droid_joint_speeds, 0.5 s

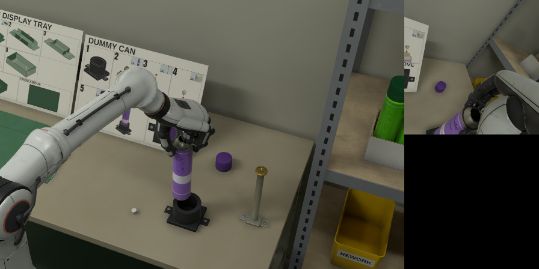R joints 15 -4 104 -40 60 27, 576 -193 274, -1 1 -100, 68 -74 -1, 43, tips 21 35 176, 34 100 178, 9 98 178, -15 61 79, -31 60 72. Torso joints 421. Camera -462 -491 1362, 70 17 -70, 26 -97 3

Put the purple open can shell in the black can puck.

[0.10, -0.02, 0.04, 0.08, -0.08, -0.06, 0.79, 0.000, 0.000, 0.000, 0.000, 0.000, 0.000, 0.000, 0.000, 0.000, 0.000, 0.000, 0.000, 0.000, 0.000, 0.000, 0.000]
